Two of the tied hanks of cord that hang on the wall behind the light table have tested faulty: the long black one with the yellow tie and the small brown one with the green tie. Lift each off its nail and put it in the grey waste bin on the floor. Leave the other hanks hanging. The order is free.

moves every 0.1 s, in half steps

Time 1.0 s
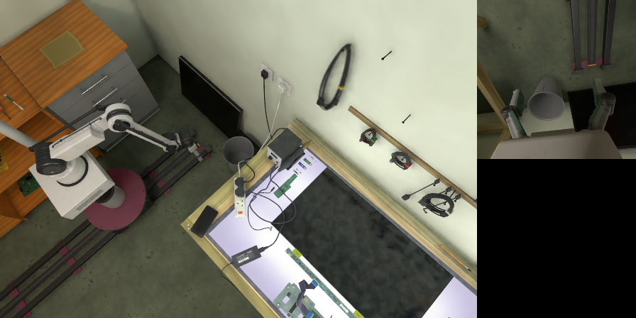C569 R394958435500600500431500573126e339798415

hold
R500494500
R500482500e500482500
R500468500e500468500
R500464500e500464500
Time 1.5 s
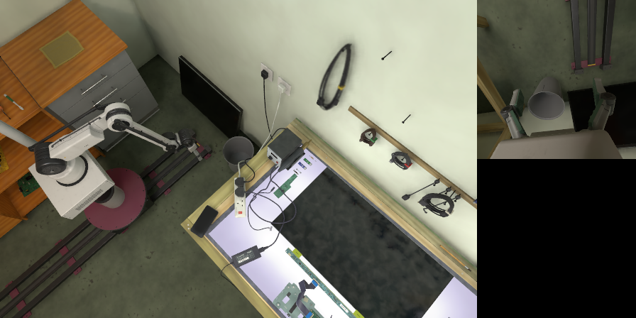C569 R394956435500600500431500573126e339796415

R500474500
hold
hold
hold
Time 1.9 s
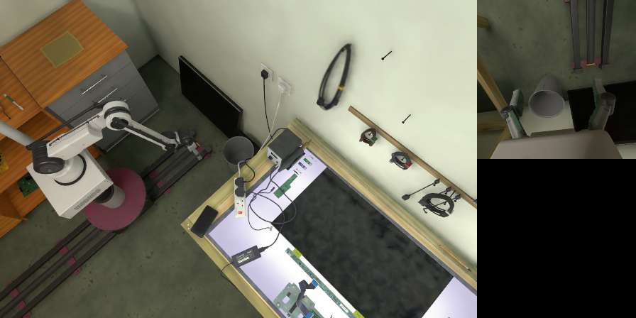C569 R394953435500600500431500573126e339793415

hold
hold
R500478500502500498460
R500454500503500497460
R500416500505500495460
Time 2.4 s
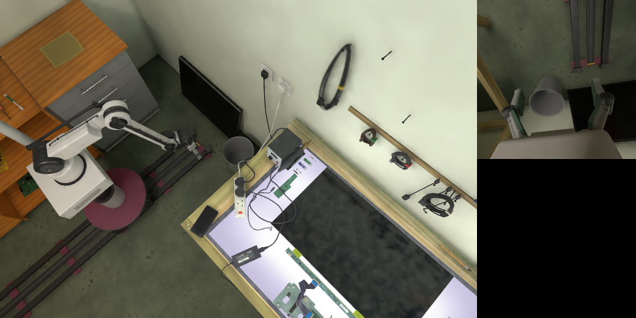C569 R394951435501600500431500573118e339791415

R500386502506500492460
R500364502508500492460
R500352502510500490460
R500346500510500490460
